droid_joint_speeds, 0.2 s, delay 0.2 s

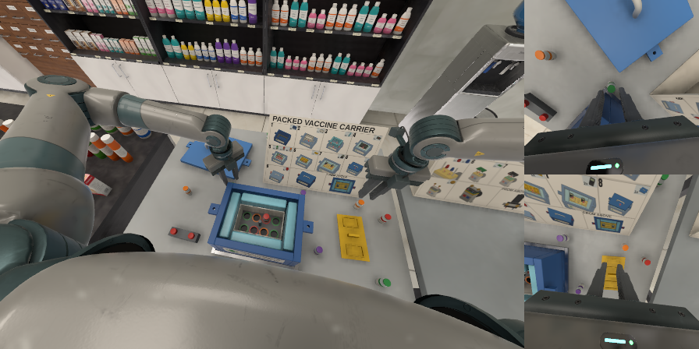R joints 106 56 -123 135 -97 70 -102, 427 -281 178, 0 0 -100, -1 -100 0, 23. L joints 81 45 -106 127 71 -77 -44, 450 198 93, 0 0 -100, 77 -64 0, 36. Torso joints 764. Base. Camera 123 12 695, 52 10 -85, 18 -98 0

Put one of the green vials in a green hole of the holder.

[0.00, 0.00, 0.00, 0.00, 0.00, 0.00, 0.00, 0.82, -0.06, -0.02, -0.02, -0.02, -0.07, 0.03, 0.01, 0.72, 0.000, 0.000, 0.000, 0.00]
